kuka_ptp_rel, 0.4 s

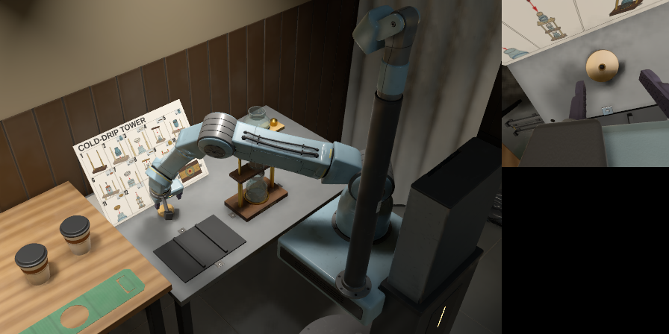R joints -42 72 -21 75 13 24 20, 652 298 66, 32 -4 -94, -11 -99 0, 71. Torso joints 577. Base. Camera -513 946 1285, 57 -52 -63, -67 -74 0

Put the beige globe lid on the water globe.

PTP_REL {A1 0.26, A2 2.03, A3 -0.03, A4 -2.31, A5 0.02, A6 0.35, A7 0.33}
